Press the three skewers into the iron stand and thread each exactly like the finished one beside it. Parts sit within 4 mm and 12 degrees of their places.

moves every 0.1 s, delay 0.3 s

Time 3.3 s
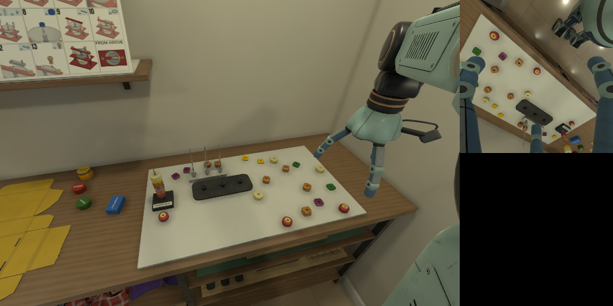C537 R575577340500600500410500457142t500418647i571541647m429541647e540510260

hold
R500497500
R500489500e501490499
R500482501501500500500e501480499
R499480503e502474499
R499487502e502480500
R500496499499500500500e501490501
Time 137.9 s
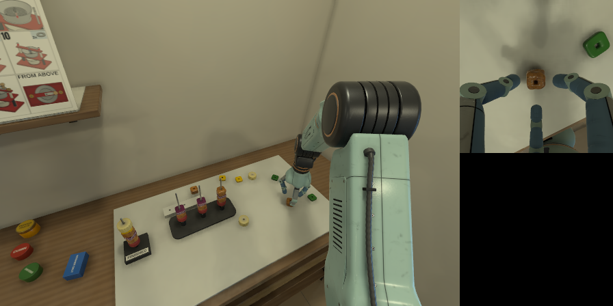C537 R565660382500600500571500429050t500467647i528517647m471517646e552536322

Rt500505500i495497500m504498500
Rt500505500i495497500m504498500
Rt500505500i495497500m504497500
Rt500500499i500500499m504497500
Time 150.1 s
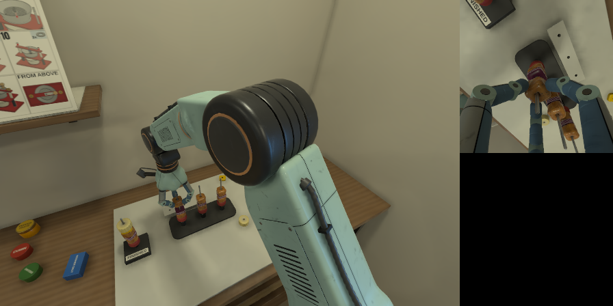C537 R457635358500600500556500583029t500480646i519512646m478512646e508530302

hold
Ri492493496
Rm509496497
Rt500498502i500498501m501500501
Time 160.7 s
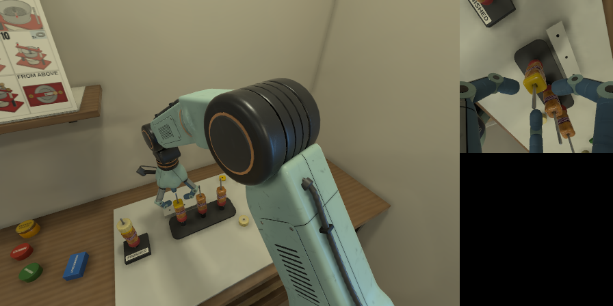C537 R457625359500600500554500584048t500468632i527515632m472516632e511526299

R525505544500490499500
R525514544500489500500
R524518541500489500500
R523522539501490500500
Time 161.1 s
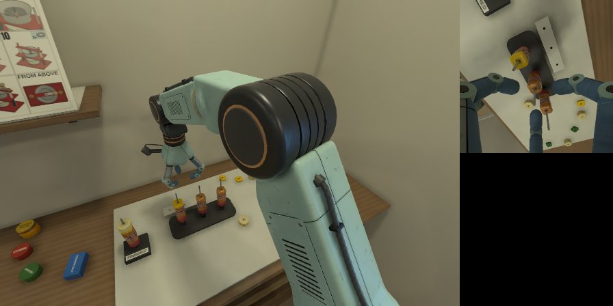C537 R465617372500600500543500590048t500468632i527516633m472516632e514530306

R522525538501490500500
R522528538501490500500
R520530536501490500500
R519532534501490500500
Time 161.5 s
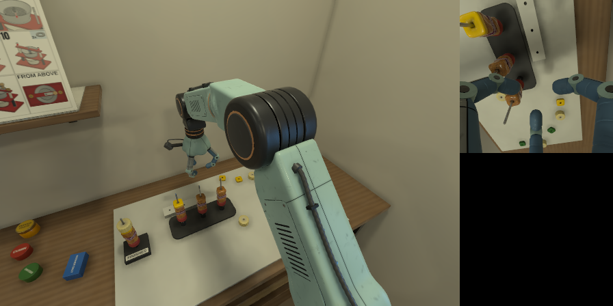C537 R476625390500600500528500596047t500468632i527515633m472516632e515539318

R519534534501489500500
R519536533501489500500
R517535530501490500500
R515532525501492500500
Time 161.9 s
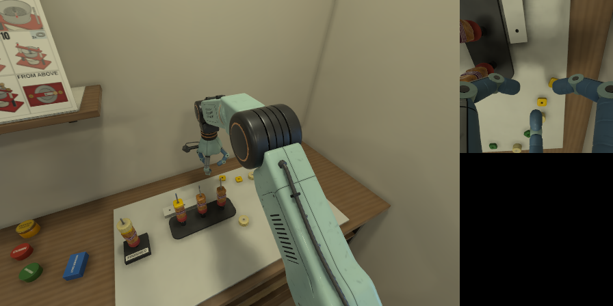C537 R485639406500600500513500599047t500468632i527515633m472516632e516553330

R511526519501493500500
R506514510
hold
hold
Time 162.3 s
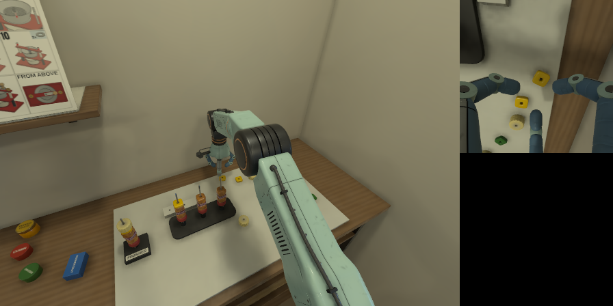C537 R492653418500600500498500600047t500468632i527515633m472516632e518567339

hold
R499515500
R499529500
R499531500
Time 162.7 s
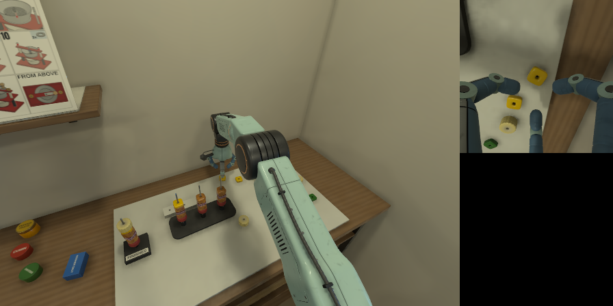C537 R493656419500600500496500600047t500468632i527515633m472516632e518568340

R500525501500501500500
R501518500
R500511500
R500505500
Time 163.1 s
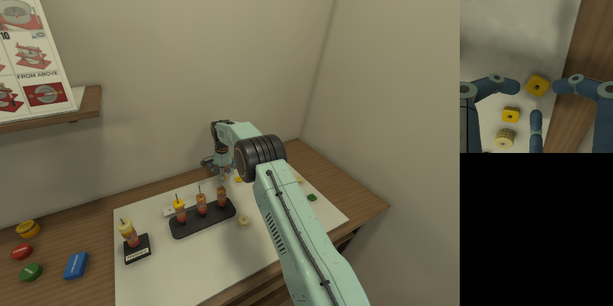C537 R493666419500600500497500600047t500468632i527515633m472516632e518574341

hold
hold
hold
R499500500t500504500i495498500m505498500
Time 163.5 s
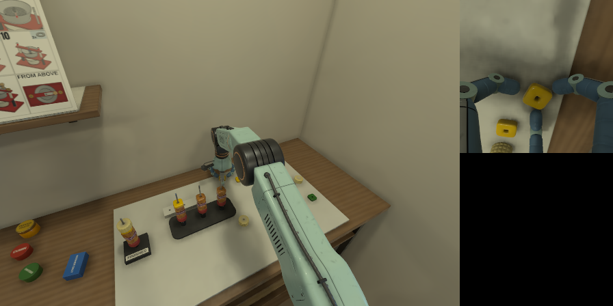C537 R493671419500600500497500600047t500468632i527515633m472516632e518576342

hold
Ri495498499
Rt500506500i495497499m504498500
Ri496497500m504498500
Ri496497500m504498500
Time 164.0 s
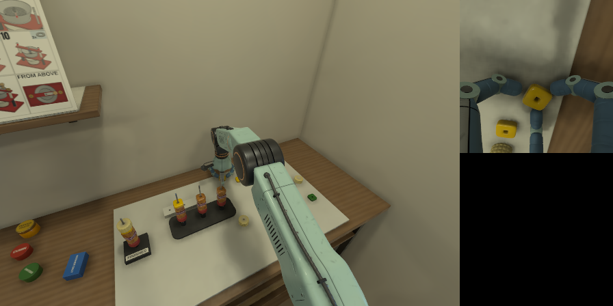C537 R493671419500600500497500600039t500472632i523514633m476514632e517576342

Rt500503500i501500500m499500500
Rt500498500i499500500m501500500
Rt500500499i496498498m504498498
Rt500502498i492496496m507496496
Rt500504498i492496496m508495496
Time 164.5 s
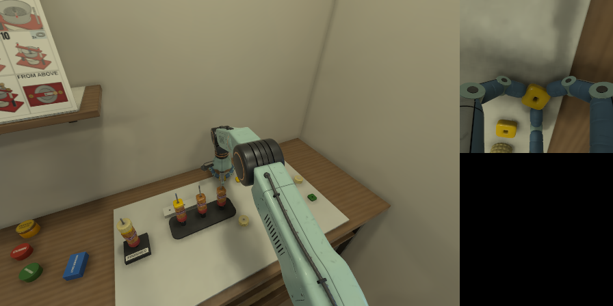C537 R493671419500600500497500600033t500476632i521512633m478513633e517576342

hold
R500498500m507497497
R499486498500499500500
R499472495500497500500
R497461488500495500500
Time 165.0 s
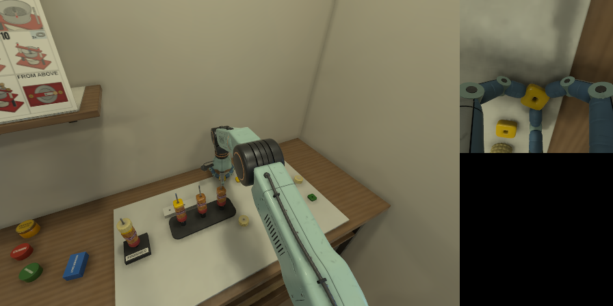C537 R493671419500600500497500600030t500477632i519510632m479511632e517576342

R494457481500493500500
R491456475500492499500
R491459471499492499500
R490462468499492500500
